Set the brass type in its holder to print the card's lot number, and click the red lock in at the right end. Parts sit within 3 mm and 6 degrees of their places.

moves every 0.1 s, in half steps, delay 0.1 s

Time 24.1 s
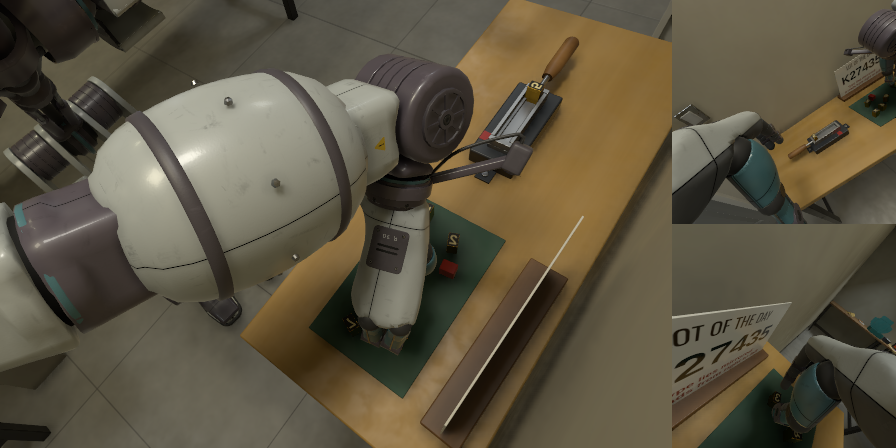C560 R498630286499600496462496408013t521534653i523581655m509554593e413548262 L532582409500600500423500564119t521514652i530370653m506370654e456560521

R502526500t500505500i500494500
R500518500i500494500
R500508500t500504500i501494500
R500504500t500501500i500498499
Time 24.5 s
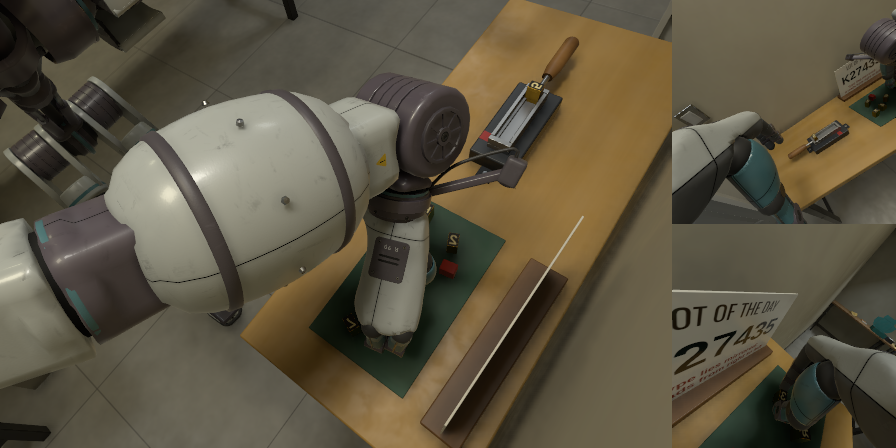C560 R498635285500600496462496408007t522538653i523577655m509554593e414550261 L532582409500600500423500564119t521514652i530370653m506370654e456560521

Rt500504499i501494498m500500499
Rt501509497i502489496m500500496
Rt501514496i502485496
Ri502486496m500500496
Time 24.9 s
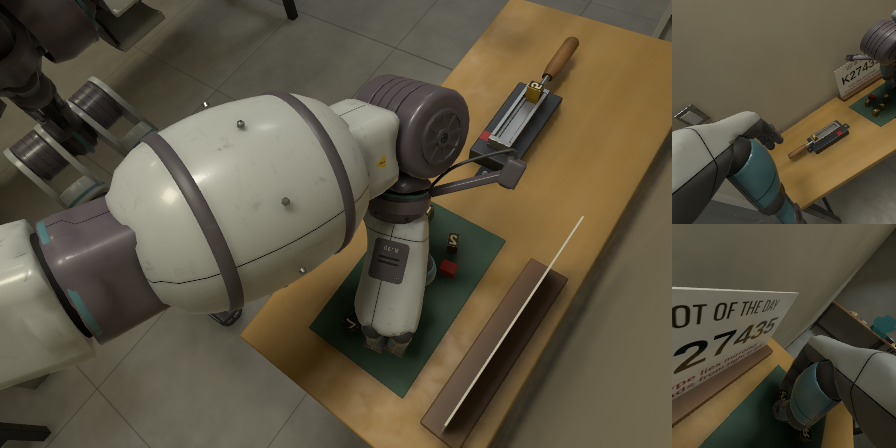C560 R498635285500600496462496408005t522539653i524575655m509554590e414551261 L532582409500600500423500564119t521514652i530370653m506370654e456560521

Rm500500496
Rm500500496
Rm500500496
hold
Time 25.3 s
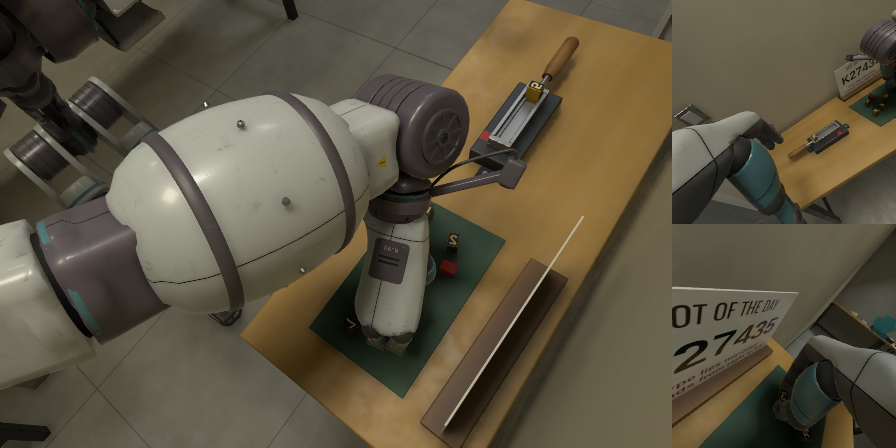C560 R498635285500600496462496408005t521539653i524574655m509554586e414551261 L532582409500600500423500564119t521514652i530370653m506370654e456560521

Rm500500496
hold
R500498500m500500496
R500486500e498486504
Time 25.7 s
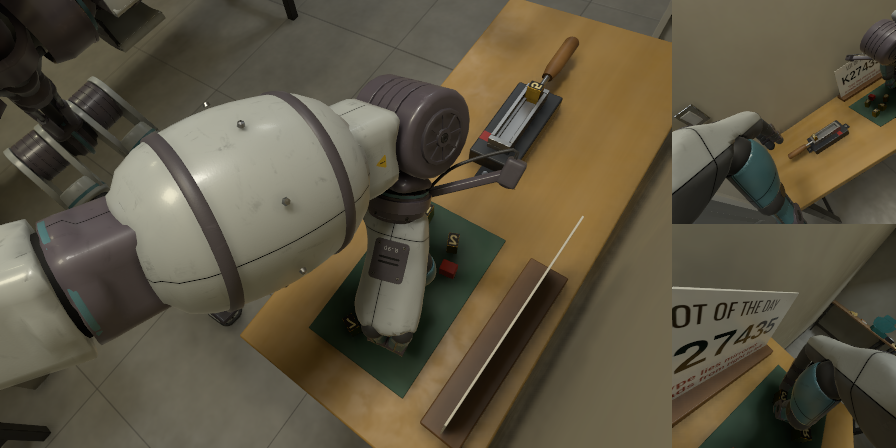C560 R498635285500600496462496408005t521539653i524574655m509554581e414551261 L532582409500600500423500564119t521514652i530370653m506370654e456560521

R502474504m500501498
R509460515500494500500
R522456535500484500500
R544450567500470500500e523468545
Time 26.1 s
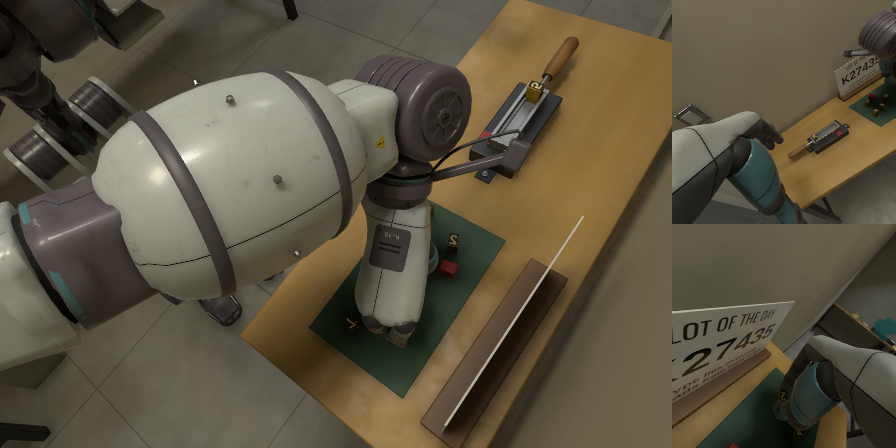C560 R500629288500600496465496407005t521539653i524574655m509555579e414548262 L532582409500600500423500564119t521514652i530370653m506370654e456559521

R562454596500458500500e536470562
R575464618498448500500e545480571
R580480623500446500500e548514559
R580490623500444498500e555564541
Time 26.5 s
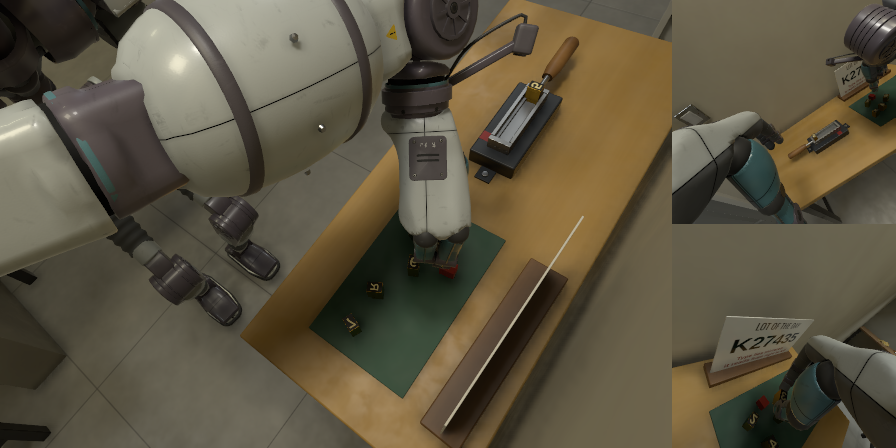C560 R513621308500600495496495400005t521539653i524574655m509555579e420542273 L532582409500600500423500564119t521514652i530370653m506370654e456560521

R580498619500444498500e556590535
R580502619502446498500t503513497m500501500
R580502621502446498500
R578500623500446496500e540544560
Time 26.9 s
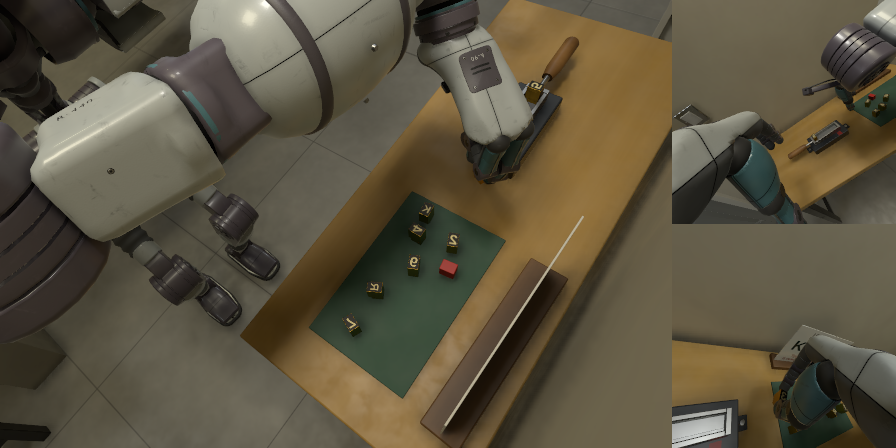C560 R530620333501600496534496406006t521539653i524574655m509556579e432555284 L533582409500600501423499564119t521514652i530370653m506370654e456560521

R573500616500448496500e536542558
R564504598502456496500e527524554
R553500577502464496500
R533502552502476496500
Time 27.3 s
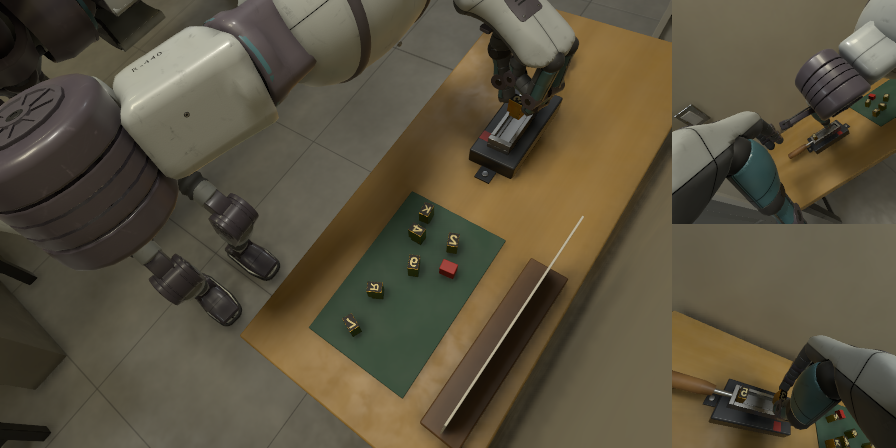C560 R544620356503600496564495423006t522539653i524574655m509556579e440561298 L532582409500600500423500564119t521514652i530370653m506370654e456560521

R520500531502484498500
R511500511
R504500502 Li501501501
hold
